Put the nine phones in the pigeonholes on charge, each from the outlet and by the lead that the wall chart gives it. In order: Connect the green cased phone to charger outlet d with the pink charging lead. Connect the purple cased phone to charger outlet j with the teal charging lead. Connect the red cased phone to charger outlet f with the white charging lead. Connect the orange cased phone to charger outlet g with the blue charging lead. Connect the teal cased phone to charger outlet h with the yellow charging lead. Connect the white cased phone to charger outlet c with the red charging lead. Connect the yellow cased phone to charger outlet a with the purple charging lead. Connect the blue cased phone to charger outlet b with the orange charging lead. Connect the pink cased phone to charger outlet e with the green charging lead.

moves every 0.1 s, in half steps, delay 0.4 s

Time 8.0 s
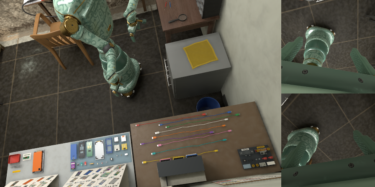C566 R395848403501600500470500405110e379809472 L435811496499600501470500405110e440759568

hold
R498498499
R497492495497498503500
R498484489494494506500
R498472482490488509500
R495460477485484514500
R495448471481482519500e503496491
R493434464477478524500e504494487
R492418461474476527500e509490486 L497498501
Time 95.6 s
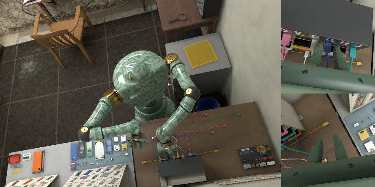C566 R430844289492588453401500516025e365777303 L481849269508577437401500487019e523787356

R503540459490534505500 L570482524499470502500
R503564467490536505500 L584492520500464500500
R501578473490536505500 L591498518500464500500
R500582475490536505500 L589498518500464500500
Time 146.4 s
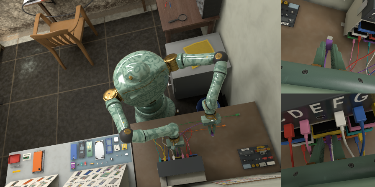C566 R495857278509576436401500487019e423788301 L552843308508577436401499487014e569784409

R424484538502528501506 L411498438
R406500546500536500500 L428510444
R404502548499538502500 L449524451
R401504549501538503500e471484499 L469532462
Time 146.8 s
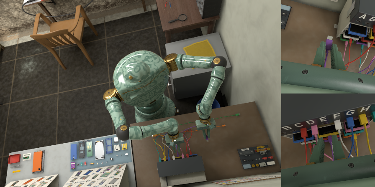C566 R493842281508576436401501489019e420778303 L539842298509577437401500487014e562781394

R401504549502538501500e468490495 L484530471
R399504550500538500500e468492495 L494520485
R400504551501538503500 L499506497
R402502551501538503500
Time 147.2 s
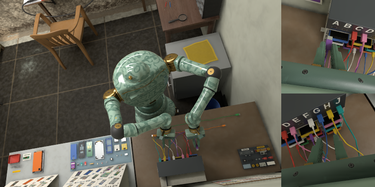C566 R473841291491576436401500514025e413773304 L525846286509577437401500487014e554783380

R401502549501538503500
R404504548500536500500
R413504544500534500500
R433502534501526503500
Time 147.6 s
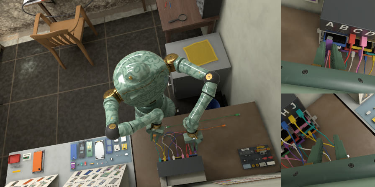C566 R452842301475577441408500540025e406771303 L524849283508577436401500487014e553785378

R454502524501518503500
R475502513500510500500
R490500505
hold
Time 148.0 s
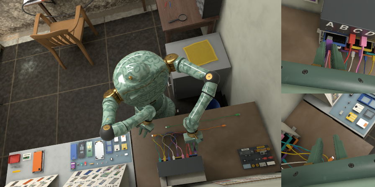C566 R433843310461577449421501561025e398772301 L523849283508577436401500487014e553785378

hold
L506496496
L512496489
L509496486
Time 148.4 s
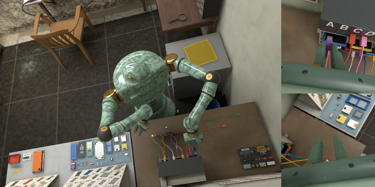C566 R428843313458577451424501565025e397772301 L524849283509577436401500487014e553785378

L503498484
L501498485
L502500488
L501500484
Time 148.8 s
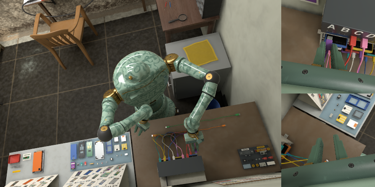C566 R429843313458577451424500566025e397773301 L525849282509577437401500487014e553785377

L503498478
L503500473
L504500470
L504500476
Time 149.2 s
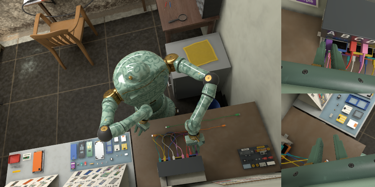C566 R429843313458577451424500566025e397773301 L526849279508577437401500487014e552786375

hold
hold
L502498488
L501498496494500498510
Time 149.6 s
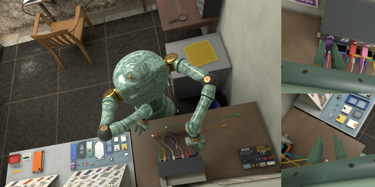C566 R429843313458577451424501565025e397773301 L526849277508578438401500487014e550787374

L501498498494500498505
L498500499
hold
R501502504500502500500 L501496504
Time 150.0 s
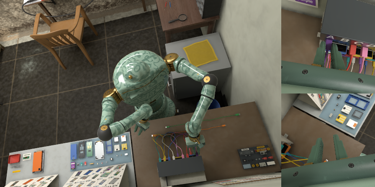C566 R429843313458577451424500566025e397773301 L526849277508578438401500487014e550786374

R504514506500504500500 L499482510
R509532510500508500500e530534487 L500468519500498500500
R515554518500514500500e548552483 L514472532500488500500
R521572524499520502500 L531488544500478500506
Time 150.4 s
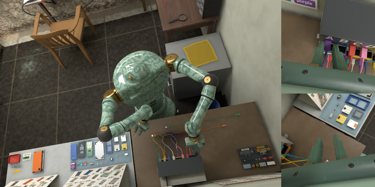C566 R428843313458577452425500566025e397773301 L526849277509577436401501487019e551786374

R526584528499524502500 L545508547500468500500
R526590530502524501500e555590487 L554524546499464502500
R526592530503524499500e547598493 L556532546500462500500
R528590529501524498500 L554532546500460500500
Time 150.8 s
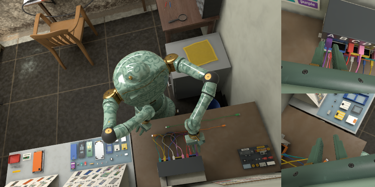C566 R431852315454577455430500572025e407783298 L528844282513577437402501481019e553782379

R533578515500520500500 L554532546500460500500
R540562501500514500500 L556532546502462501500
R546544484501508498500 L555532548502462501500
R548526472501504498500 L555532548500460500500
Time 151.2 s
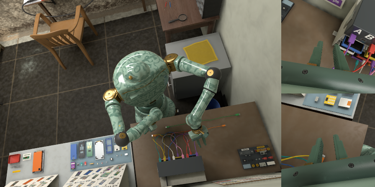C566 R437872321446576465445499583025e419803297 L539849292529576442410500455025e556781383

R542514470 L554532548500460500500
R532508475 L554532548500460500500
R517502487 L554532548501462498500
L552530545501462498500
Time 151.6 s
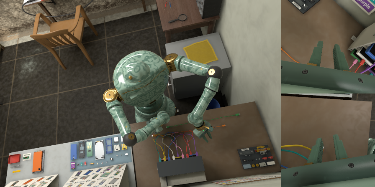C566 R446884320442576471453499588025e426810299 L551856302544577453427500431025e559783386

R500498500 L554530546500462500500
L554532548500460500500
L554532548500460500500
L552530547500462500500
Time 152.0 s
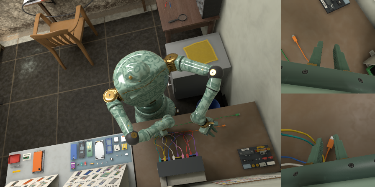C566 R452886316442576471454499589025e428810300 L563864312556577468450500413025e560786387

L550532546500462500500
L547536541500462500500
L534546531500462500500
L517552518500464500500
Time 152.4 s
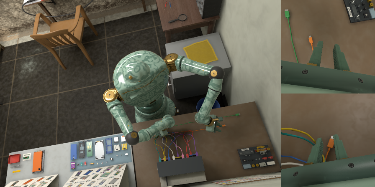C566 R452886316443576471453499588025e428810300 L575871323563577486478500402025e563790388

L506546508500472500500
L501534503500482500500
L497518501500492500500
L497504501
